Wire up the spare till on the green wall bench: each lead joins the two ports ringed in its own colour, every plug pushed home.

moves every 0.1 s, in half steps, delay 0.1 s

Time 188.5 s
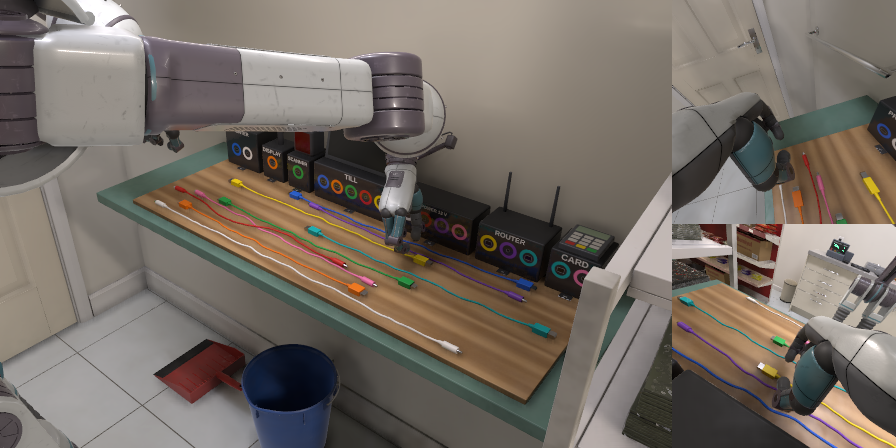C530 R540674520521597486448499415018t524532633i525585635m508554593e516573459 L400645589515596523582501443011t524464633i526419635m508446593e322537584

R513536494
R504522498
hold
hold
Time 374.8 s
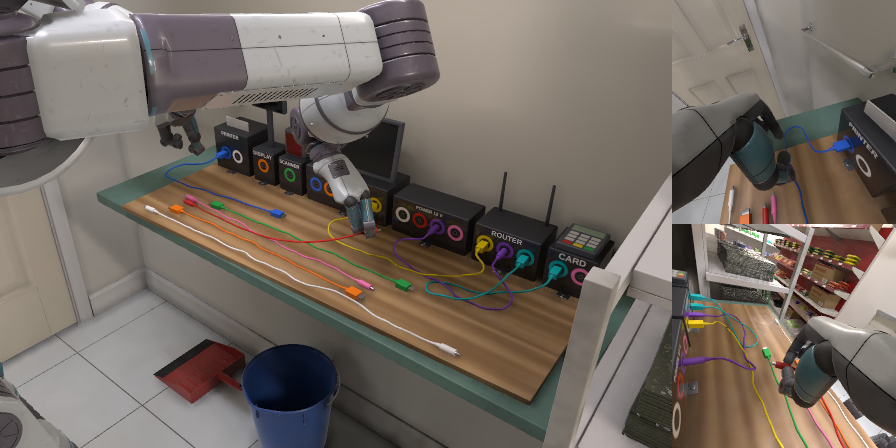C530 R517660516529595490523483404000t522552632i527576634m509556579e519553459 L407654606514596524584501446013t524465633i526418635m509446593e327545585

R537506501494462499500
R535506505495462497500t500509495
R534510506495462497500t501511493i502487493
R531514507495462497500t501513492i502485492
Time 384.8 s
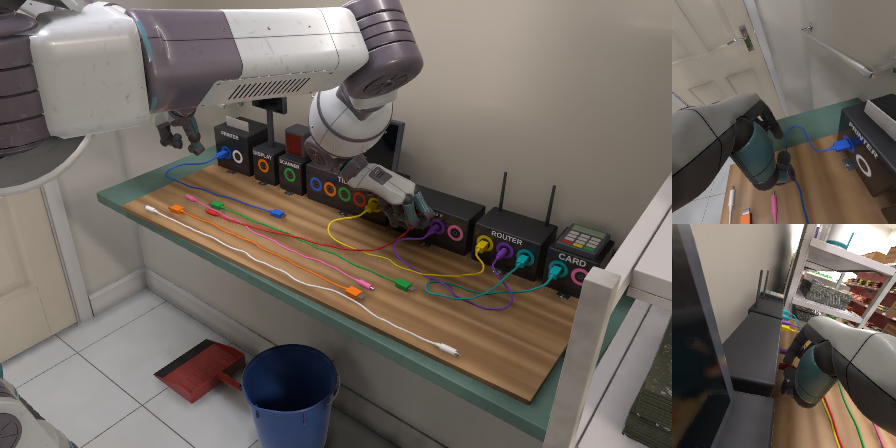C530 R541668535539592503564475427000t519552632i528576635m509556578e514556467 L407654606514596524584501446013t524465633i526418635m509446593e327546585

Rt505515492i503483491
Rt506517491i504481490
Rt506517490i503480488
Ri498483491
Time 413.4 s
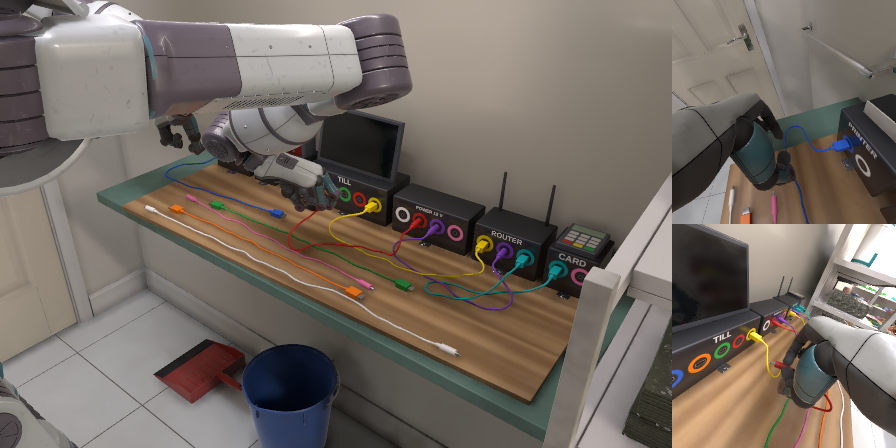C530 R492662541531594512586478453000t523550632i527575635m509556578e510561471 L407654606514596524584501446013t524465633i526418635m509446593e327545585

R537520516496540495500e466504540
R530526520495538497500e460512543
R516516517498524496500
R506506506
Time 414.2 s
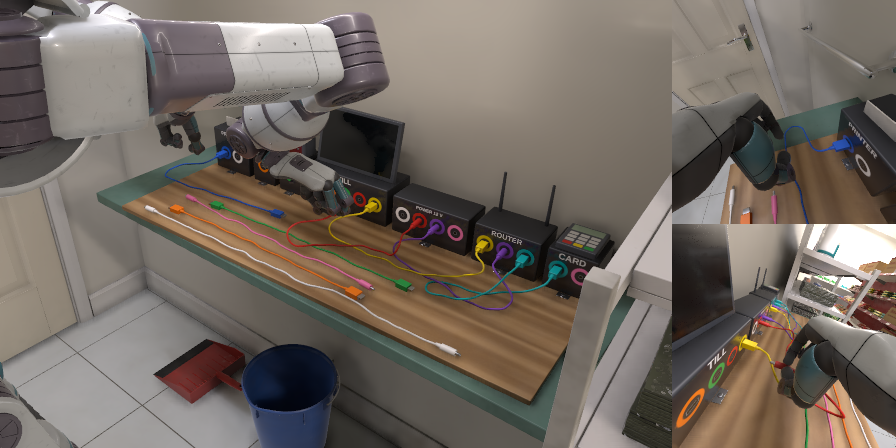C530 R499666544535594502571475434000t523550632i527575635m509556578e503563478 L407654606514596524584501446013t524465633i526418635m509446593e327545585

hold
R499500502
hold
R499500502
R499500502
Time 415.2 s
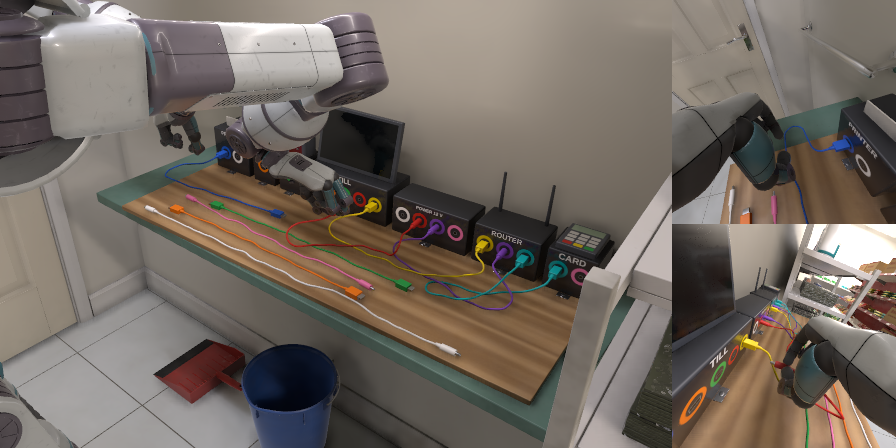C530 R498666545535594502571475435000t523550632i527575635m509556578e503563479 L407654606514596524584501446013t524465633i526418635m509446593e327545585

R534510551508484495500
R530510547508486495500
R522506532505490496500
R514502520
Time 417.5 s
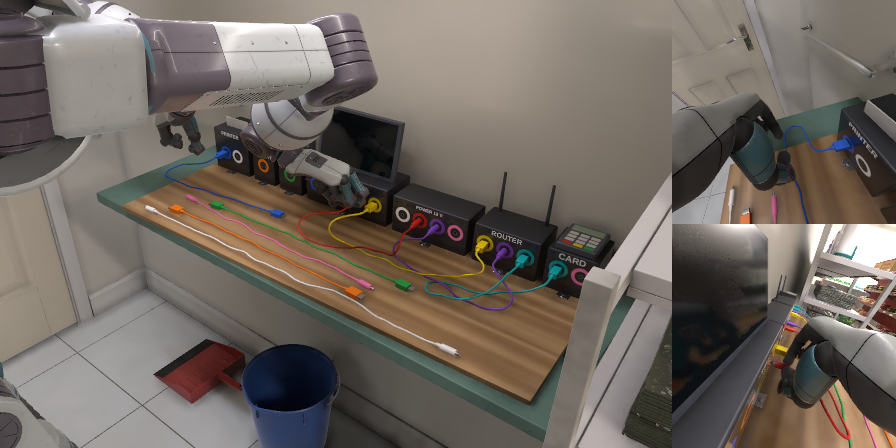C530 R508668558538592509575475439000t523550632i527575635m509556578e499564482 L407654606514596524584501446013t524465633i526418635m509446593e327545585

R506500506500500500500
hold
hold
hold
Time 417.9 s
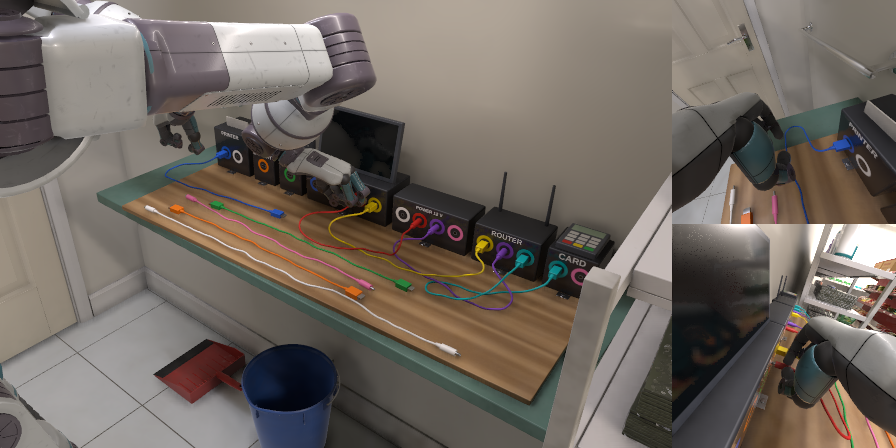C530 R508668558538592509575475438000t523551632i527575635m509556578e499564483 L407654606514596524584501446013t524465633i526418635m509446593e327545585

R507500511t505520488i504479487
R513500517t506521487i505478486
R514500520t506522486i505477485
R514500520i504477486
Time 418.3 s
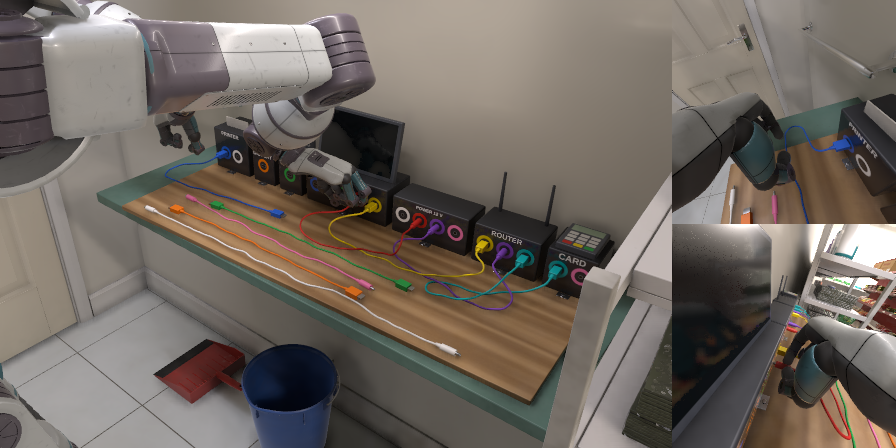C530 R509668559538592509575475438000t522551632i527575635m509556578e498564483 L407654606514596524584501446013t524465633i526418635m509446593e327545585

R513502517
hold
R505500508
R501500503
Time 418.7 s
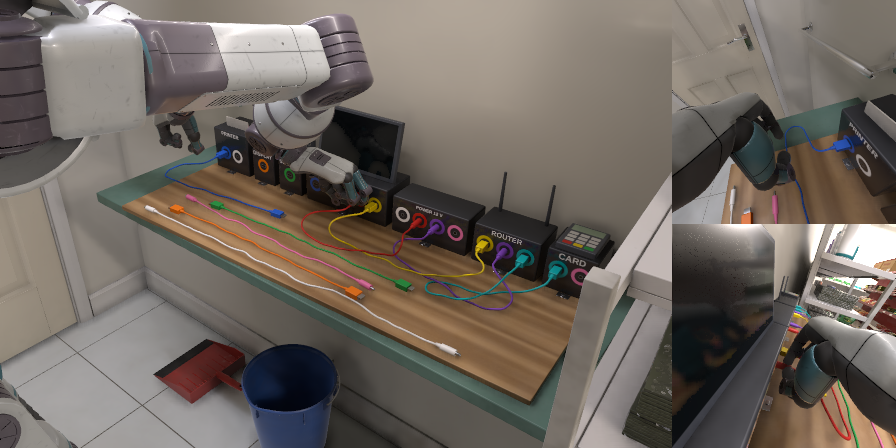C530 R509668560539592509575475438000t522551632i527575635m509556578e498565483 L407654606514596524584501446013t524465633i526418635m509446593e327545585

R499502502
hold
hold
hold
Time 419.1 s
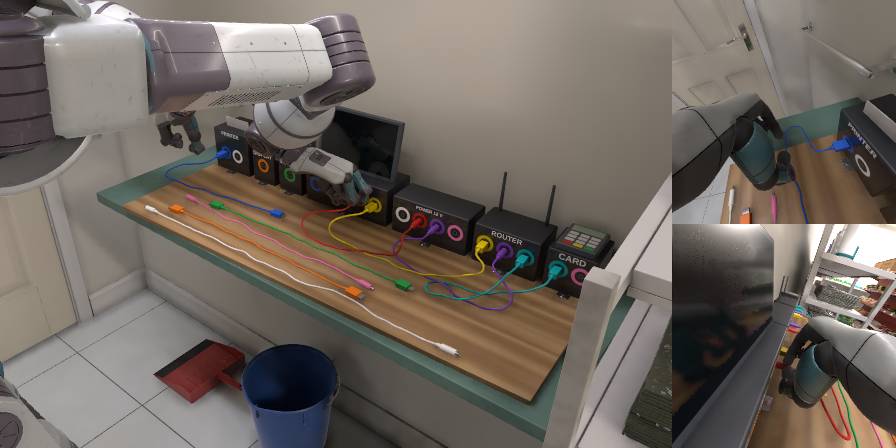C530 R509668560539592510575475438000t522551632i527575635m509556578e498564483 L407654606514596524584501446013t524465633i526418635m509446593e327545585

R499500502t504517490i503482490
R498500499t501506497i501493497
R499500497t500499500i501500500
R501500494i500501500
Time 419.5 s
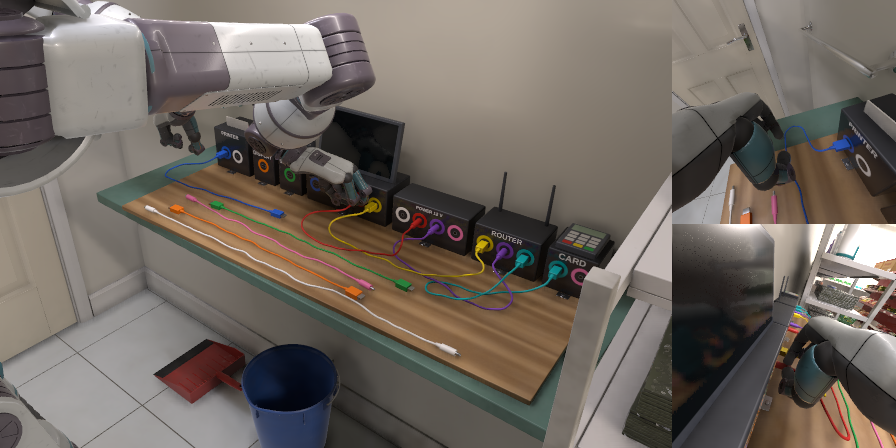C530 R509668560538592510575475439000t522550632i527575635m509556578e498564483 L407654606514596524584501446013t524465633i526418635m509446593e327545585

R502500492t500499500i500501500
R504500493t500499500i500502500
R503500495t500497500i500504500
R501496494t500490501i499507500m500499504
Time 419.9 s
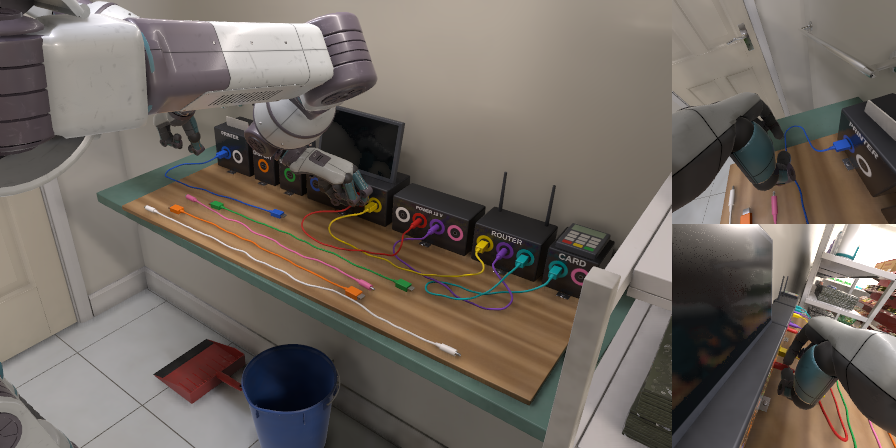C530 R509668559538592509575475439000t523548633i527577635m509556578e499564482 L407654606514596524584501446013t524465633i526418635m509446593e327545585

R494482487500506500500t501484501i499507500m500498508
R486464477502512501500t501485500i499504500m500498509
R479458473503524502500t501493500i499501500m500499509
R478466468502534504500t501500500i500498500m500500507
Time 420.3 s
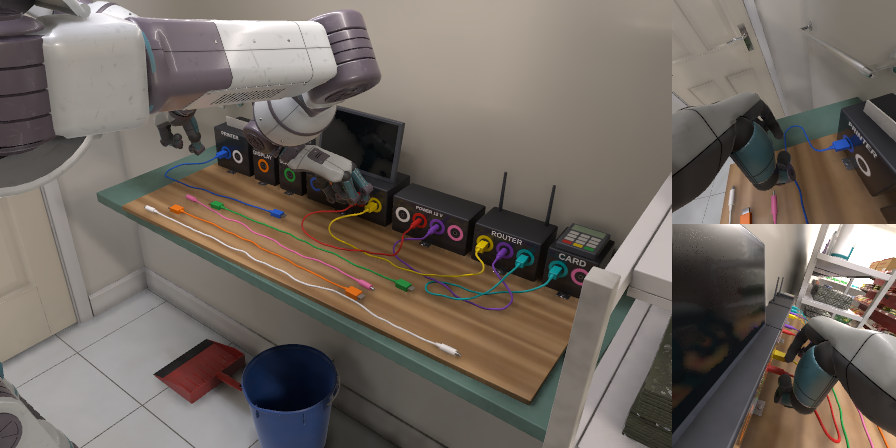C530 R508663555539592508571476434016t524533633i526584635m509554587e501561480 L407654606514596524584501446013t524465633i526418635m509446593e327545585

R483478462502538504500
R496486457502538504500
R508492453505540503500m500501501e517496484
R513494452505540503500e514484488
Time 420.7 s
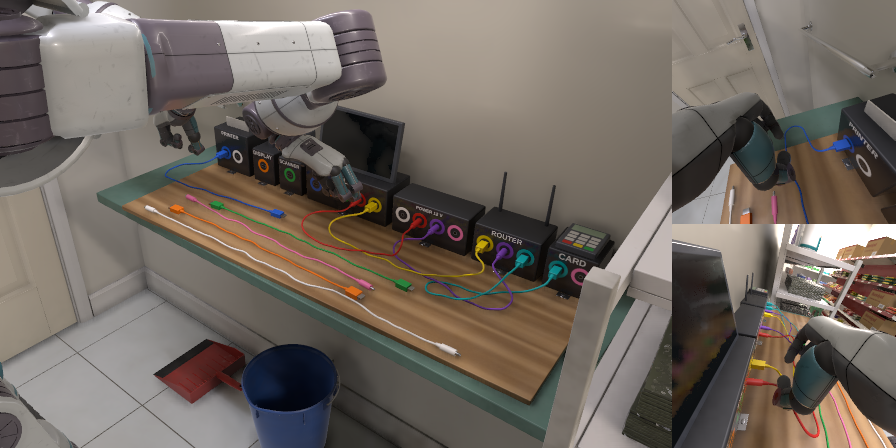C530 R505658547537593501553480418013t524534633i526582635m509554592e504562478 L407654606514596524584501446013t524465633i526418635m509446593e327545585

R519496453505540503500e514476488
R519500453503540502500e514478488
R521502454503540502500e516478486
R521500454505540503500e518478483
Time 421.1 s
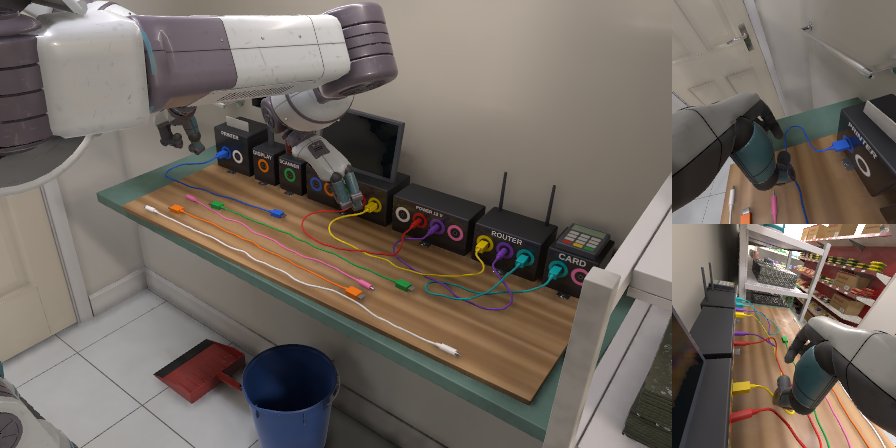C530 R508658537536593495528484405013t524535633i526582635m509555593e507557475 L407654606514596524584501446013t524465633i526418635m509446593e327546585

R523498455505540503500e523486474
R522500452504540500500
R520504451504540500500
R523500455506540501500
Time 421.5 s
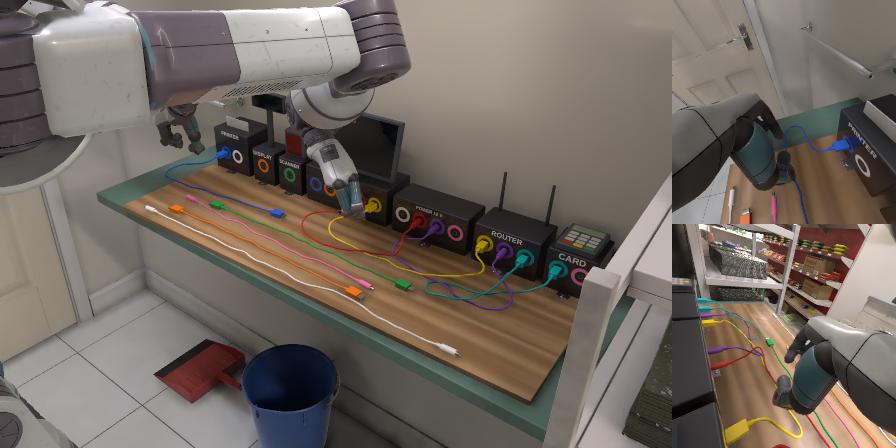C530 R512658528533594488501487401013t524535633i526582635m509555593e513556468 L407654606514596524584501446013t524465633i526418635m509446593e327546585

R523498455506538501500
R519502453505538499500
R519502453504538498500
R521500454505540499500
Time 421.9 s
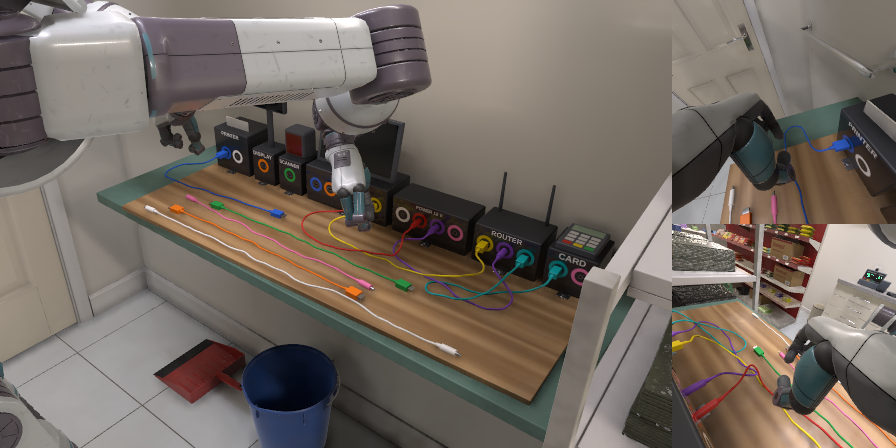C530 R517658518530594484474492404013t524535633i526582635m509555593e519557459 L407654606514596524584501446013t524465633i526418635m509446593e327545585

R522502452505540499500
R522504452505538499500
R520508456504538498500
R521516459504538498500
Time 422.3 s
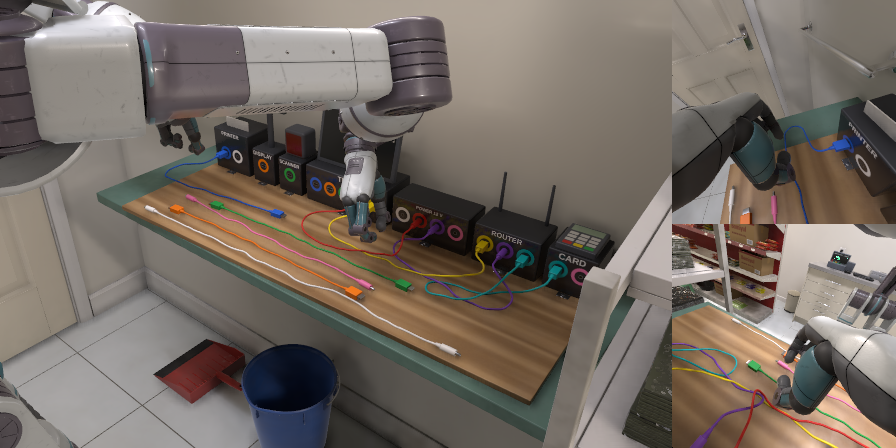C530 R521659509526594480449496414013t524535633i526582635m509555593e525558447 L407654606514596524584501446013t524465633i526418635m509446593e327545585

R514528469504538498500
R510534480504534498500
R504524493502520497500
R501510498501508498500
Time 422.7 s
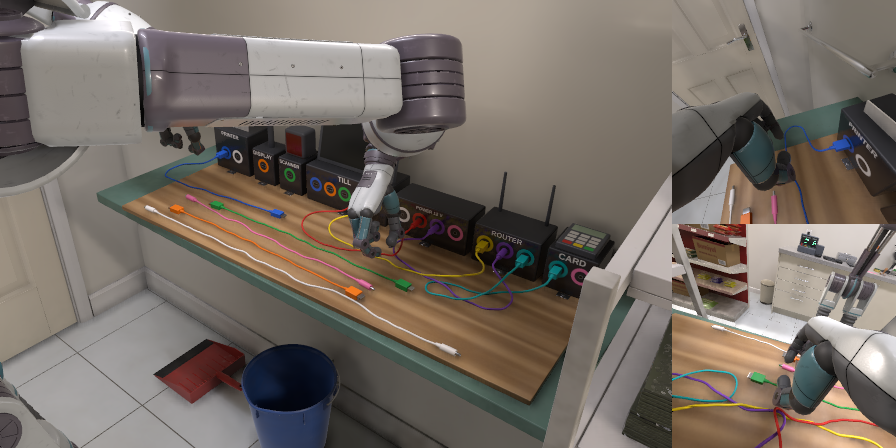C530 R523664503522594476429499430013t524535633i526582635m509555593e527562442 L407654606514596524584501446013t524465633i526418635m509446593e327545585

hold
hold
R500500500
hold
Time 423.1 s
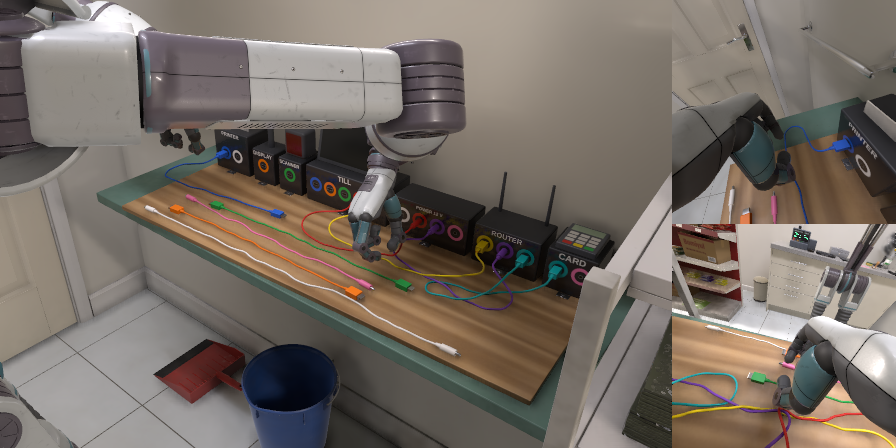C530 R523664503523594476428500431013t524535633i526582635m509555593e527562442 L407654606514596524584501446013t524465633i526418635m509446593e327545585

R509512494
R519532484
R529552476e499520495
R533556473
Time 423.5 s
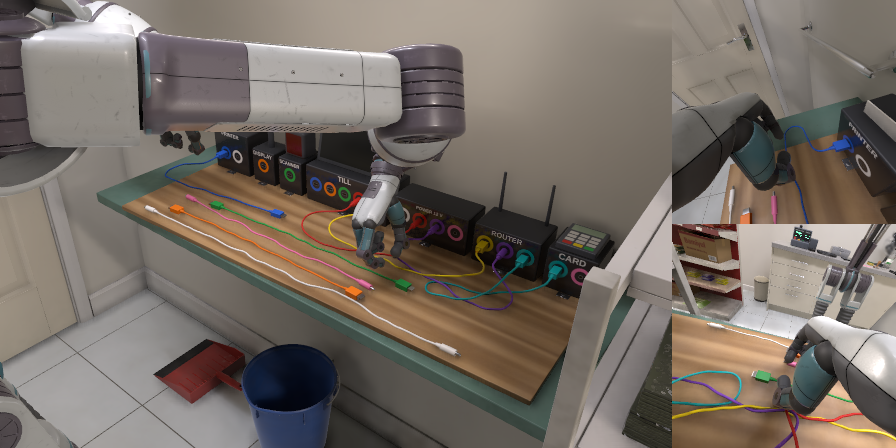C530 R526670500522594476428499431013t524535633i526582635m509555593e527565441 L407654606514596524584501446013t524465633i526418635m509446593e327545585

R527550479
R517544484
R507528493500500500500
R501512498
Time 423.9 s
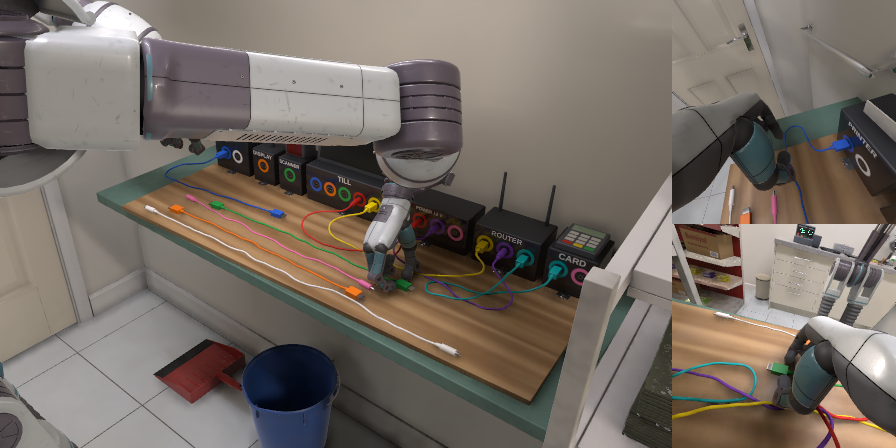C530 R531679497522594476428500431013t524535633i526582635m509555593e526569441 L407654606514596524584501446013t524465633i526418635m509446593e327545585

hold
hold
Rt499500501
Rt499502500i500497500
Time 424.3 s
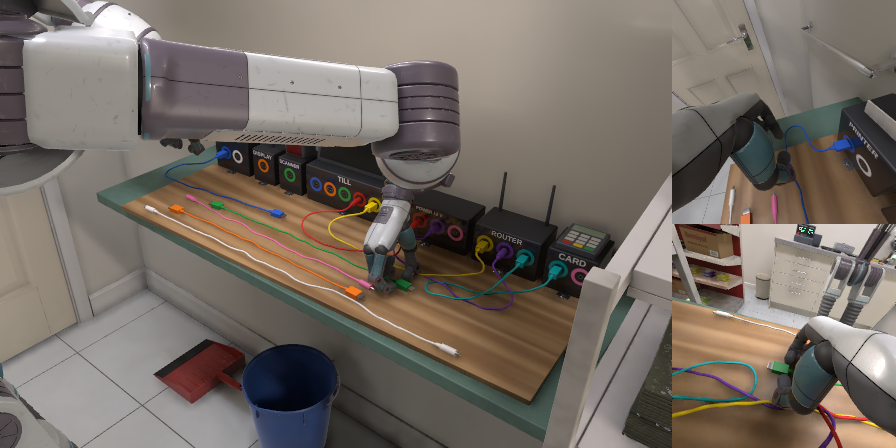C530 R530679497522594476428500431013t525535633i526582635m509555593e526569441 L407654606514596524584501446013t524465633i526418635m509446593e327545585

Rt499504500i500495500
hold
R499506497i500495500
Ri500495500
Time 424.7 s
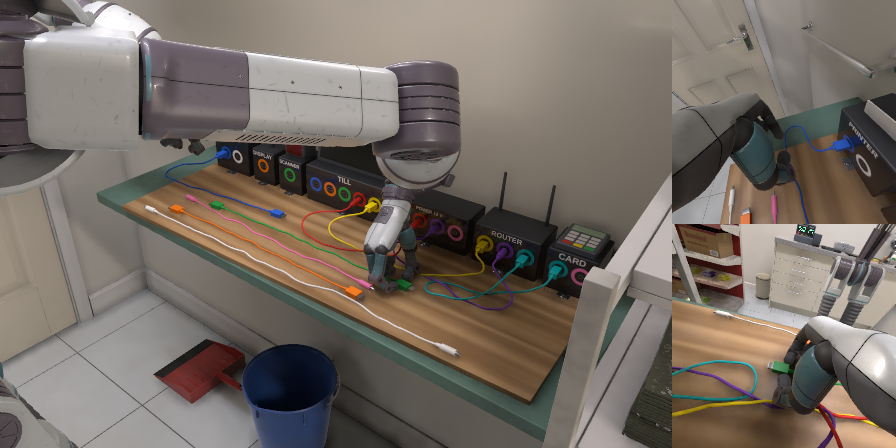C530 R531679497523594476428500431009t525536633i526577635m509555593e526569441 L407654606514596524584501446013t524465633i526418635m509446593e327545585

hold
Rt499503500i500495500
Rt499504501i500495500
Rt500503500i501497499
Rt500512496i502489494m500500497
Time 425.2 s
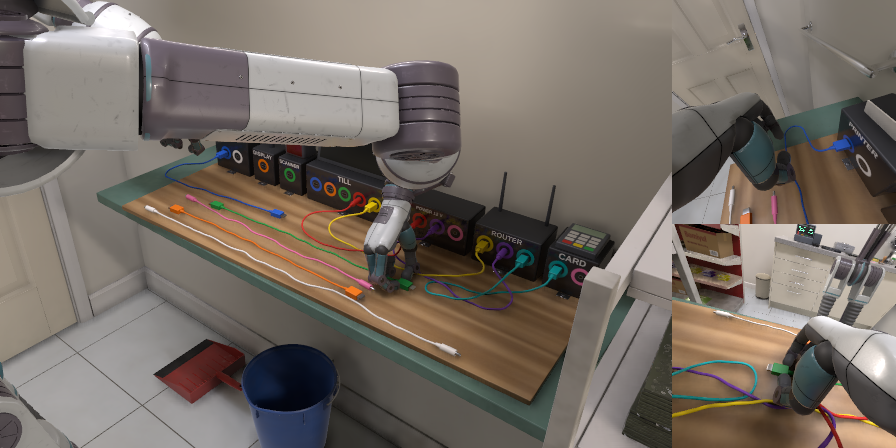C530 R531679497523594476428500431006t525537633i527572636m509555593e526569440 L407654606514596524584501446013t524465633i526418635m509446593e327545585

Rt502521491i504482489m500499496
Rt502523490i504480488
Rm500500496
Rm500500496
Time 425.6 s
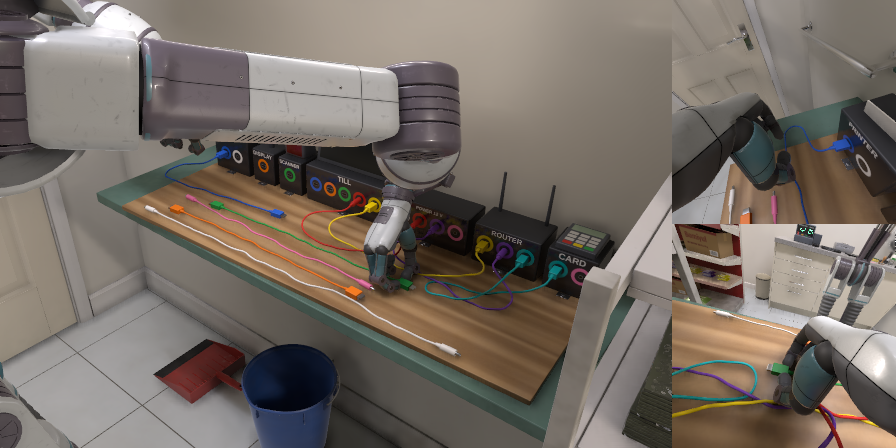C530 R531679497522594476428500431004t525538632i527571635m509554589e526569441 L407654606514596524584501446013t524465633i526418635m509446593e327545585

Rm500500496
Rm500500496
hold
Rm500500496
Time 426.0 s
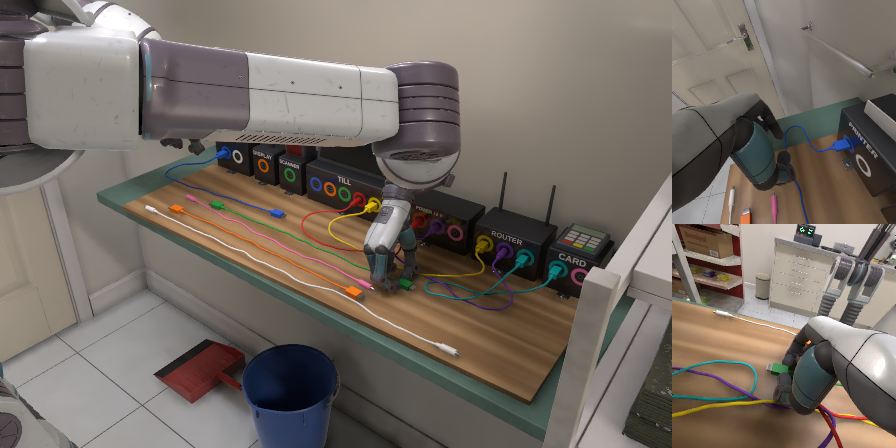C530 R530679497522594476428500431004t525538632i527571636m509554584e526569441 L407654606514596524584501446013t524465633i526418635m509446593e327545585

hold
R499494497m500500497
R499476497
R501452498500492500500t502520491i504481488m500501498
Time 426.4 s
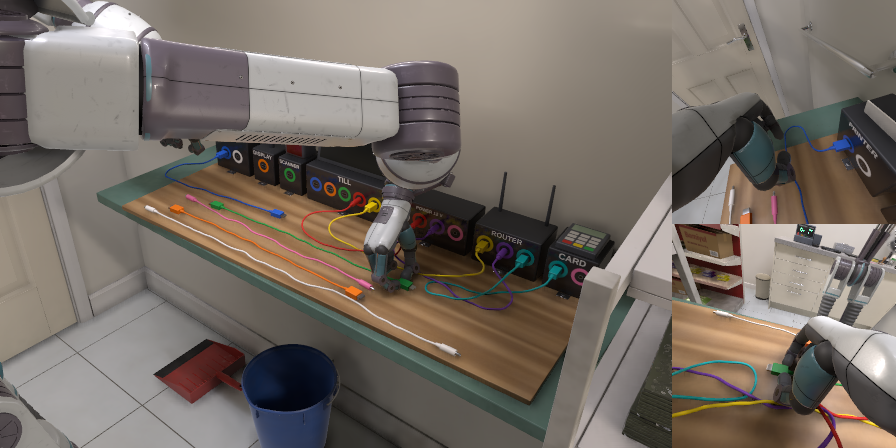C530 R530678497522594476428499431004t525539633i527572636m509554580e526568440 L407654606514596524584501446013t524465633i526418635m509446593e327546585

R498434499500478500500t501516493i503484490m500501498
R493432503500466500500t501512495i503487493m500501497
R487436511500462500500t501511496i503488494m500501498
R477446526499462502500m500501499
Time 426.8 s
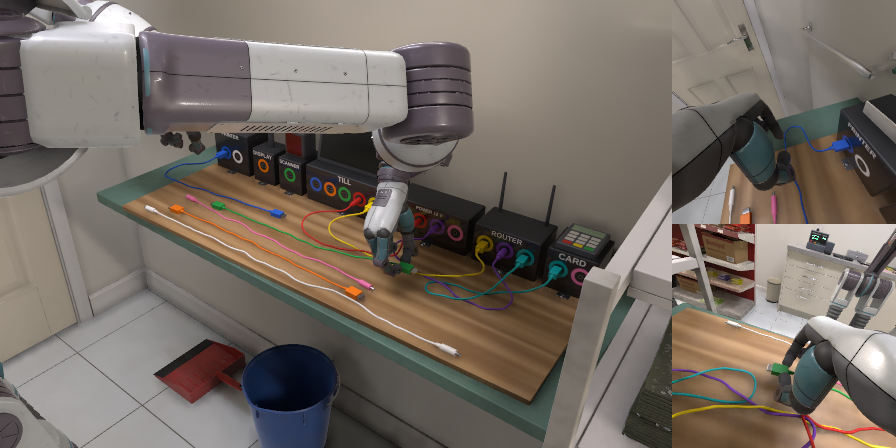C530 R530665497526595481440500420004t525539633i528572636m509555578e529559438 L407654606514596524584501446013t524465633i526418635m509446593e327545585

R468464541497462501500t501510496i501489494
R460484550497462501500t501512495i500488493m500500501e481480554
R458496554498460499500t501510496i500490494
R455502555500460500500
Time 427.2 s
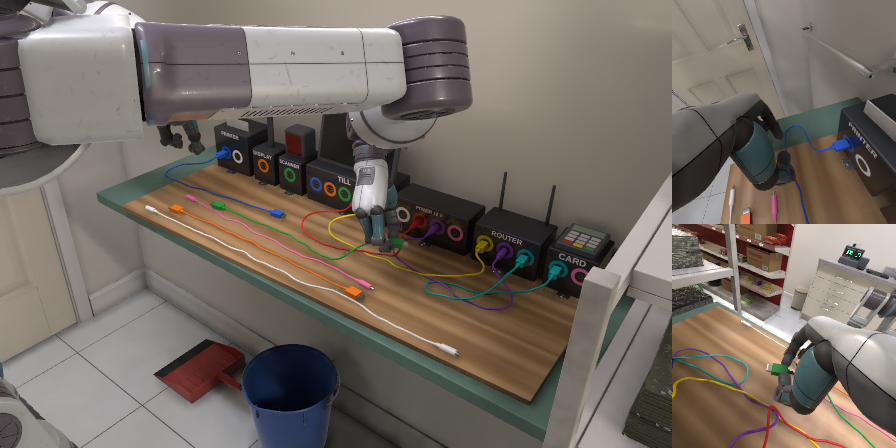C530 R523659506530595488464500407005t524539633i527572636m509556577e526554447 L407654606514596524584501446013t524465633i526418635m509446593e327545585

R455502555500462500500
R456504553500462500500t501511495i502488493
R458504554500462500500
R456504553500460500500t501510496i502489494
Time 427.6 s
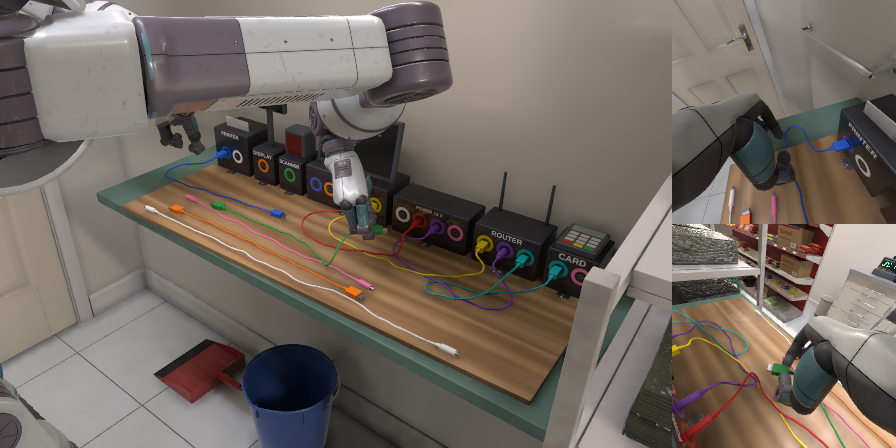C530 R515659517532595496491499400005t524539633i527572636m509556578e520554457 L407654606514596524584501446013t524465633i526418635m509446593e327545585

R458504554500460500500
R456504553500462500500
R456504553500462500500t502511496
R458502554501460498500
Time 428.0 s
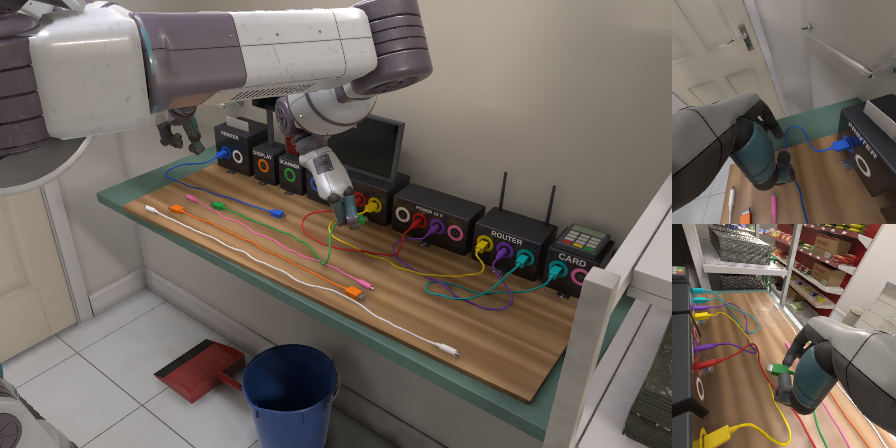C530 R506660529532595505519499402005t524539633i527572636m509556578e514553466 L407654606514596524584501446013t524465633i526418635m509446593e327545585

R458504554500460500500t501510496
R458504554502462501500
R458504554502462501500e471486536
R462504554502460501500t501511496
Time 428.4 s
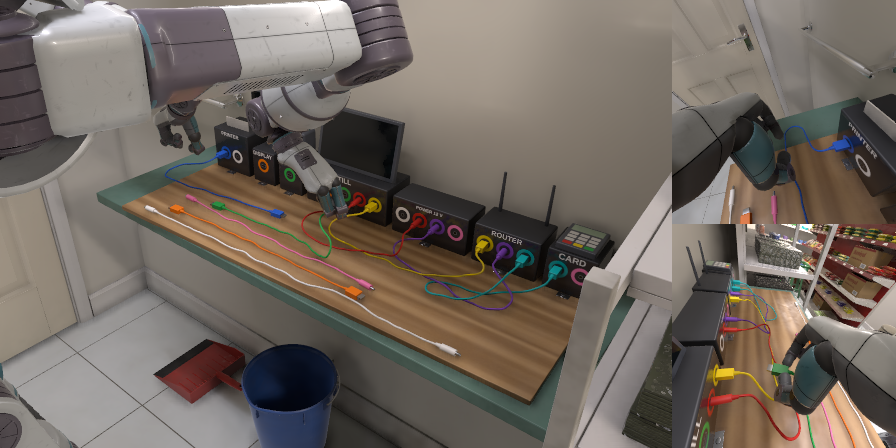C530 R497661540529595514545499411005t524539633i527572636m509556578e508552474 L407654606514596524584501446013t524465633i526418635m509446593e327545585

R467510557500460500500t502513495i503486492
R479520553500462500500t502515494i503485491e478512521
R497530547500466500500t503517492i504483489e492530505
R508526533503474499500t503519491i504481488e504532493
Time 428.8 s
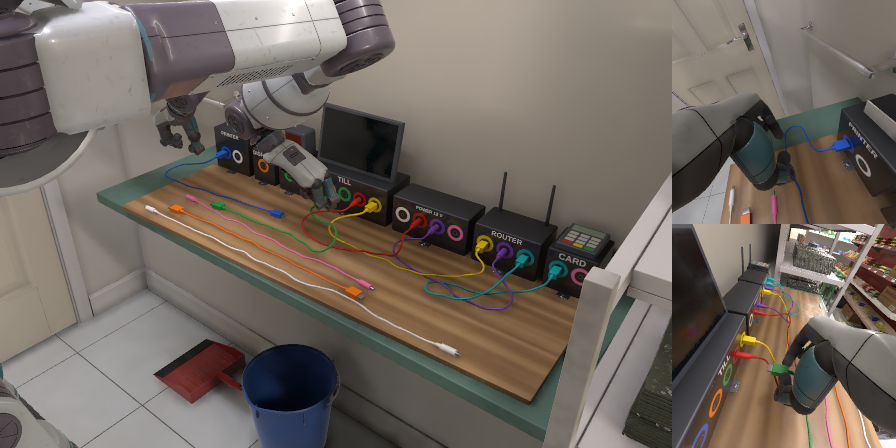C530 R491663552524595521568499426005t524539633i527572636m509556578e504553479 L407654606514596524584501446013t524465633i526418635m509446593e327545585

R508518514t503521489i505479486e507522493
R503504502
R503496499500500500500t502520491i504480488
R501500498500500500500t502516493i503484490m500500499
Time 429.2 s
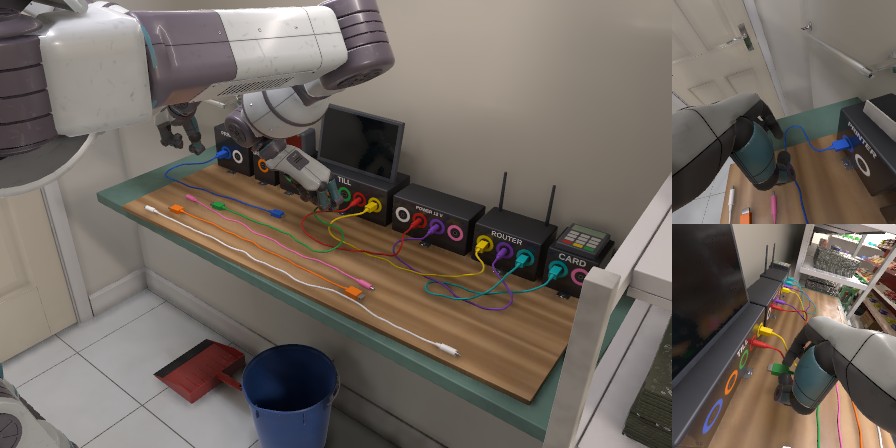C530 R492666555523594524574500432004t524539633i527572636m509556578e505556478 L407654606514596524584501446013t524465633i526418635m509446593e327545585

Rt502512495i503487493m500501498
R500502500t501509496i501489494m500501499
Rm500500501
hold
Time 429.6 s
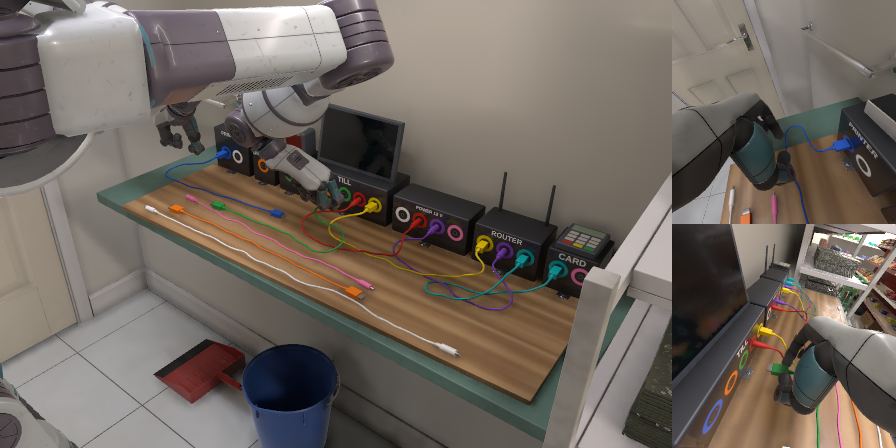C530 R492666555523594524574499432005t525539633i527572636m509557577e505556478 L407654606514596524584501446013t524465633i526418635m509446593e327545585

hold
hold
R512502512498502499500
R521504522
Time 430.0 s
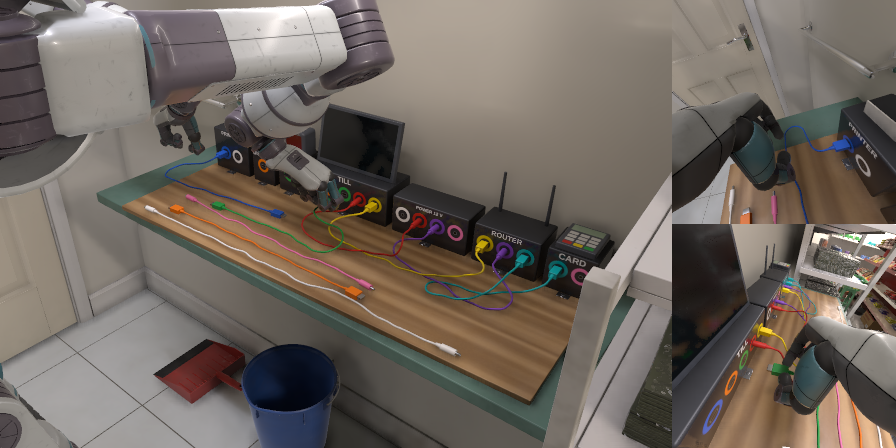C530 R493666555523594524573499432005t524539633i527572636m509556578e504556479 L407654606514596524584501446013t524465633i526418635m509446593e327545585

R526504527497504498500
R524504526
R520502521
R516502517
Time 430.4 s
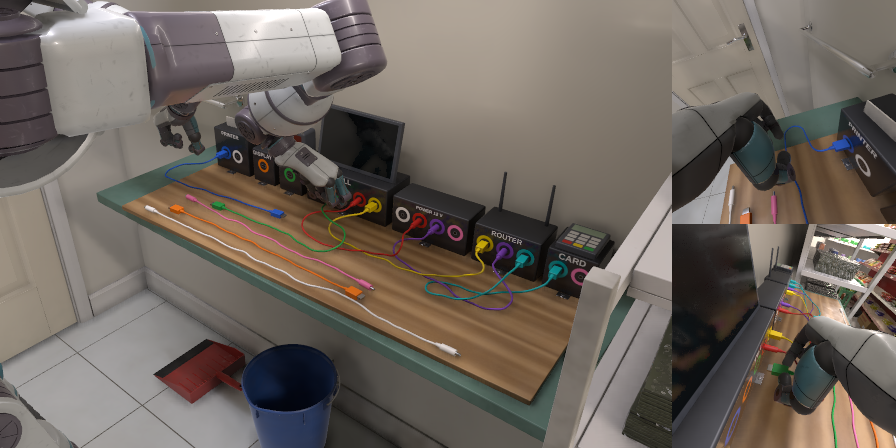C530 R498667561524595521572497431005t524539633i527572636m509556578e502558481 L407654606514596524584501446013t524465633i526418635m509446593e327545585

R509500512
R505500508501500498500
R502500504
hold
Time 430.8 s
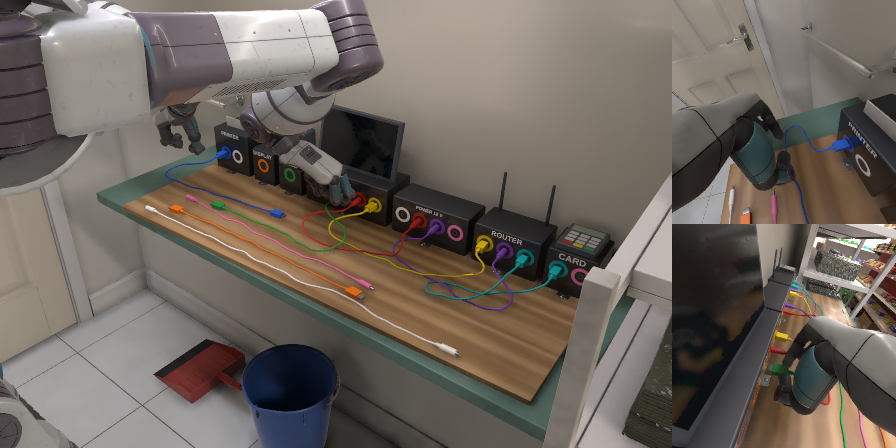C530 R500667562525594522572497431005t524539633i527572636m509556578e501558482 L407654606514596524584501446013t524465633i526418635m509446593e327545585

hold
hold
R502500501500502500500
R504500505
R506500509
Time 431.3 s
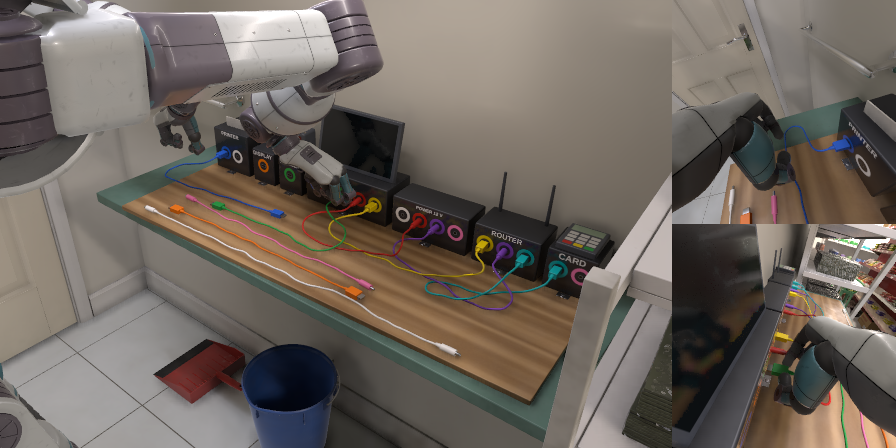C530 R500667563525594522571497430005t524539633i527572636m509556578e501558482 L407654606514596524584501446013t524465633i526418635m509446593e327545585

R507500511
R506500509
Rt503512496i503487493
Rt503514494i503485491
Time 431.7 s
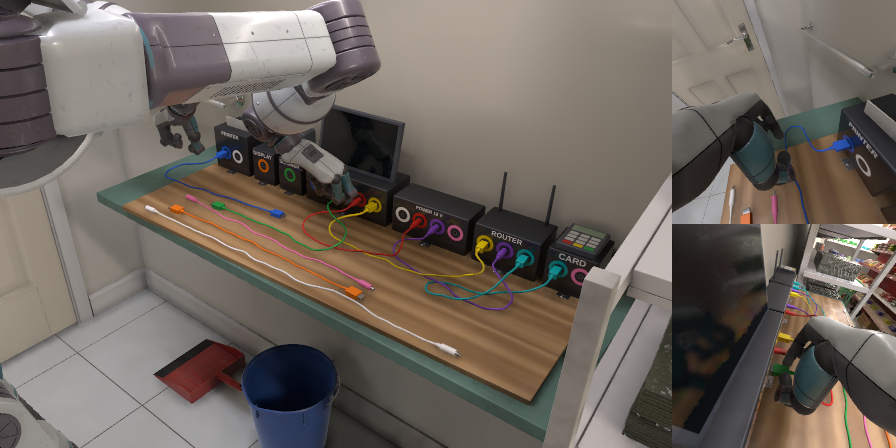C530 R501667564525594521571497430005t524539633i527572636m509556578e500558482 L407654606514596524584501446013t524465633i526418635m509446593e327545585

Rt503516493i503484490
Rt504518492i504482488
Rt504523489i505477485m500500501
R504502505t505525487i506475483
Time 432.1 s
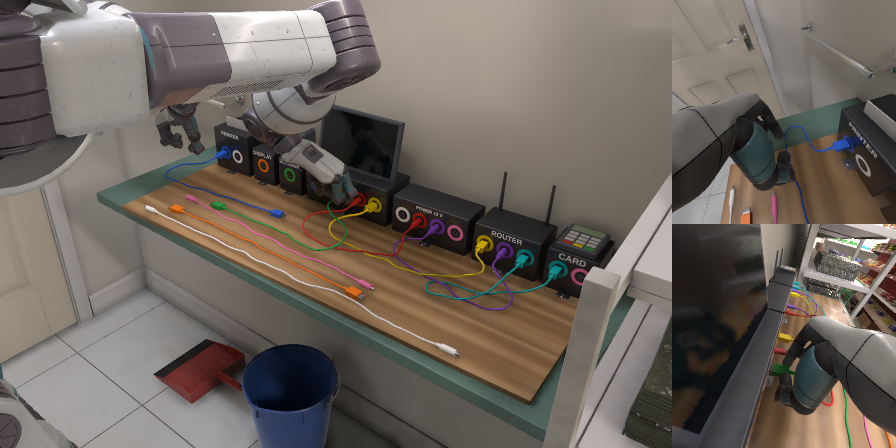C530 R501667564525594522571497430005t524539633i527572636m509556578e500558483 L407654606514596524584501446013t524465633i526418635m509446593e327545585

R506504509
R511504513
R513502517
R516502519
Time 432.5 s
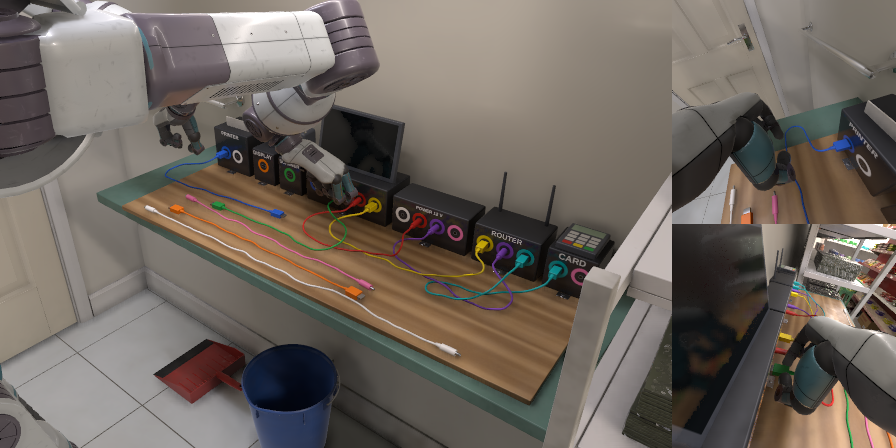C530 R501667565525594521571497430004t522539633i527572636m509556579e499559483 L406654606514596524584501446013t524465633i526418635m509446593e327545585

R515504518
R511504513499500502500
R506504506
R501502498
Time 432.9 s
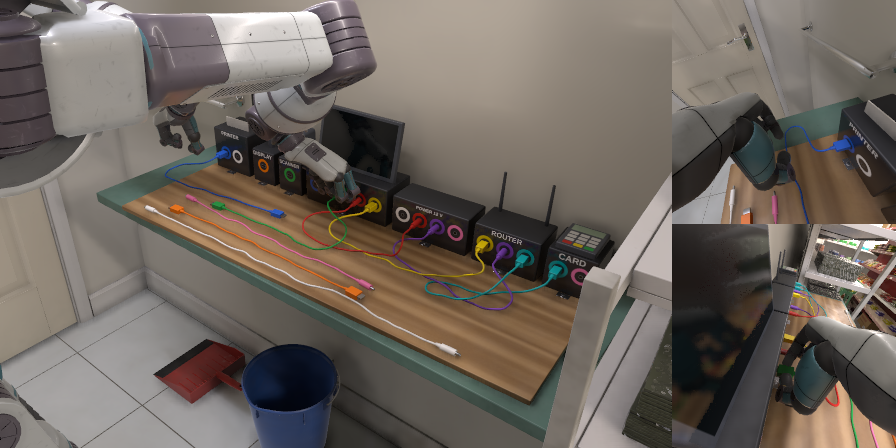C530 R502667566525594521571497430004t523539633i527572636m509556579e499559484 L407654606514596524584501446013t524465633i526418635m509446593e327545585

R498502496500500500500
R498504496
R499502497
hold
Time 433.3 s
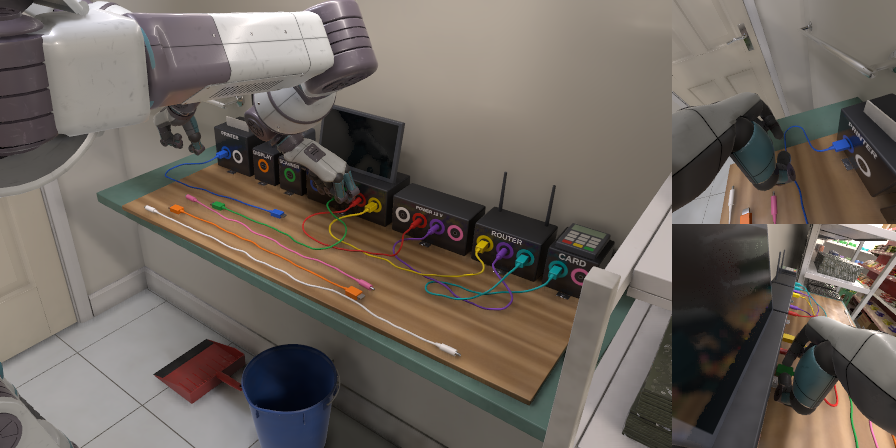C530 R502667566526594521571496430005t524539633i527571636m509556579e499559484 L407654606514596524584501446013t524465633i526418635m509446593e327545585

hold
hold
hold
hold
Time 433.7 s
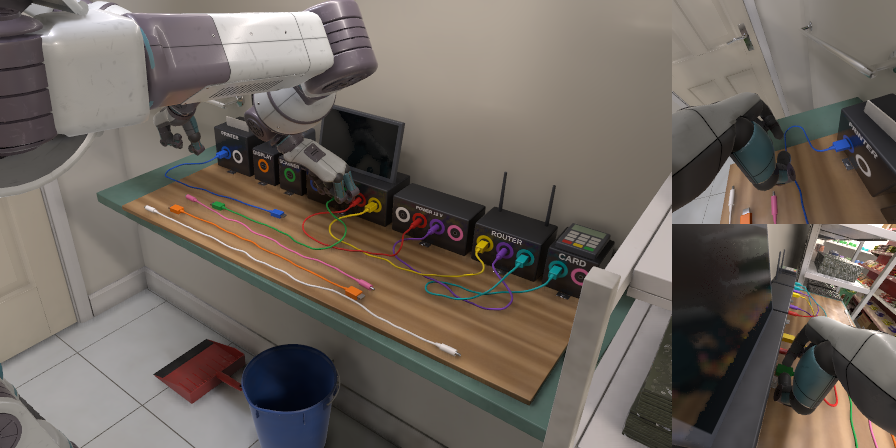C530 R502667566525594521571496430005t525539633i527571636m509556579e499559484 L407654606514596524584501446013t524465633i526418635m509446593e327546585

R503500499t503519491i504482489
R503500502t501506498i501494497
Rt500499500i500501500
R501500503
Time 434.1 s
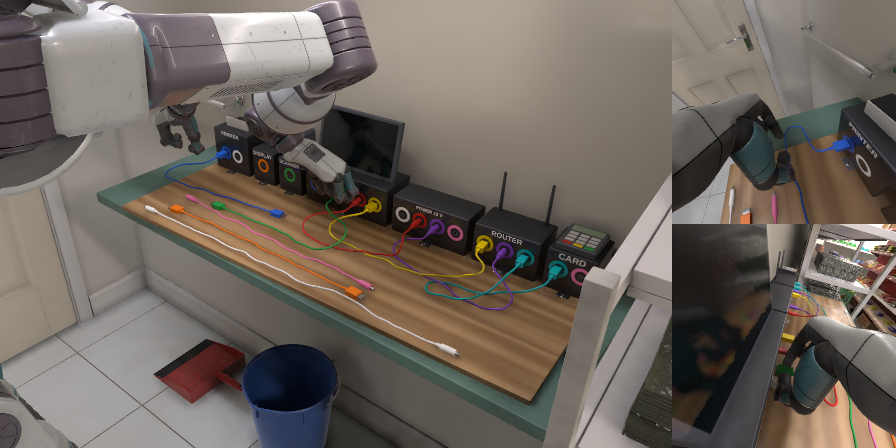C530 R502667566525594521571496430005t524538633i527571636m509556579e499559484 L407654606514596524584501446013t524465633i526418635m509446593e327545585

Rt501499500i500501500
R498502499t501499500i500501500
R494504491496500495500t501496500i500503500
R488504486490500489500t500493501i499509499m500499505
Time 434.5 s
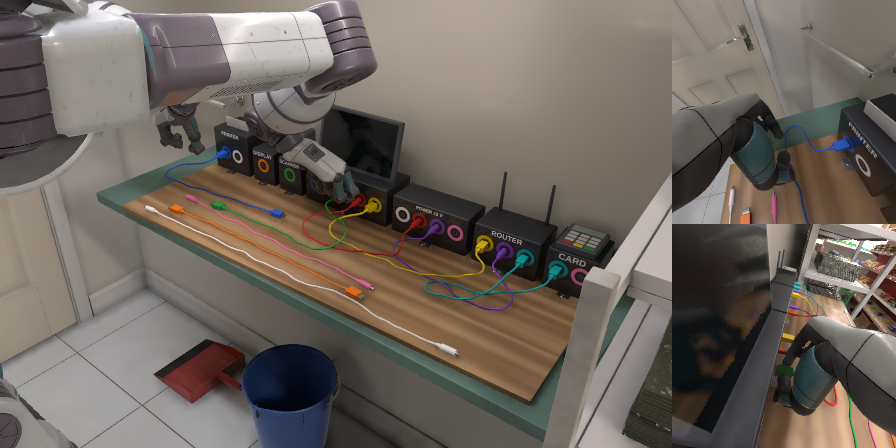C530 R501667565526594520571495430008t525536633i527573636m509556579e498559484 L407654606514596524584501446013t524465633i526418635m509446593e327545585

R483506482484500481500t500494500i499511499m500498509
R484504483482500475500t500499500i499508499m500498509
R487502490487500483500t500503499i500502500m500500507
R495500497t500505499i500498500m500500505
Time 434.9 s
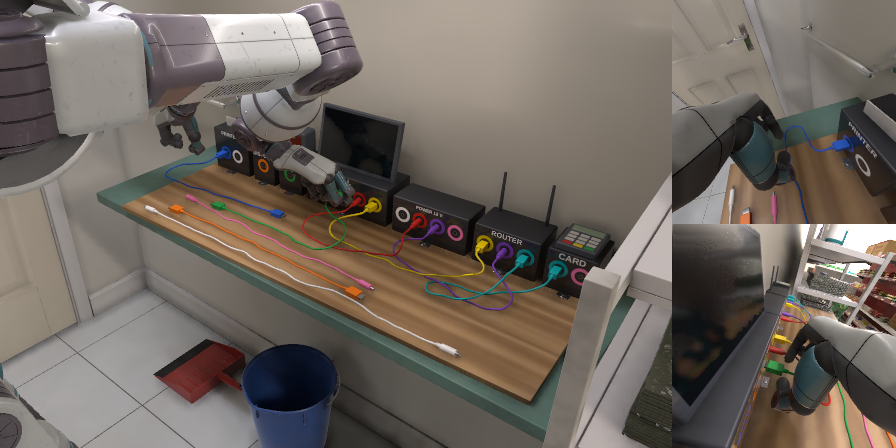C530 R499668562539592510570478432016t525532634i526583635m509554588e492562489 L407654606514596524584501446013t524465633i526418635m509446593e327546585

Rt499504500m500500504
hold
hold
hold
